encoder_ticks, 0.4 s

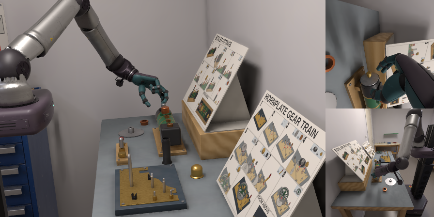R joints -53 61 7 76 105 -64 -109, 505 371 107, 22 -67 -71, 95 32 -1, 49, tips 15 17 124, 24 80 125, 6 82 125, -10 40 66, -22 39 59. Torso joints 814. Base. Camera 416 -1392 584, 6 96 -27, 99 -8 -6
1445,2743,2129,2908,3247,1316,806,49,15,17,124,24,80,125,6,82,125,-10,40,66,-22,39,59,814,0,0,2048

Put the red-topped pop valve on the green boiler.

1492,2546,2068,3280,2878,1679,1063,31,16,30,123,23,69,124,6,71,124,-10,40,66,-21,39,59,814,0,0,2048
